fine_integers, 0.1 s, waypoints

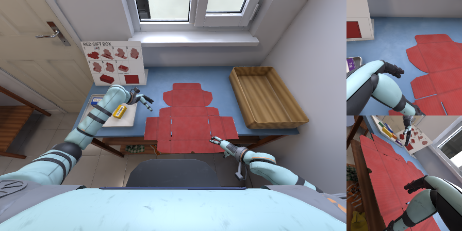R 247 -228 812, 14 13 -98, 80 57 19, 81, tips 13 -11 103, 18 89 104, 3 90 105. L 482 127 858, -25 -71 -66, -89 -10 44, 81, tips 13 10 103, 18 -89 104, 4 -89 105. Base. Head 0 56. Camera 98 -1 1409, 50 0 -87, 0 -100 0
24690,-22789,81223,13965,27245,2861,8060,1275,-1058,10323,1780,8935,10414,339,8968,10521,48247,12738,85830,18575,-13771,3136,8060,1274,1049,10325,1777,-8936,10413,362,-8931,10525,0,0,0,10,9768

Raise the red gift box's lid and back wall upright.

20996,-20286,80234,11467,27845,3854,8060,1258,-1031,10331,1785,8896,10429,309,8936,10585,49604,13037,86906,17728,-12205,3918,8060,1269,1036,10330,1783,-8901,10427,366,-8951,10522,-6,-19,0,68,9739
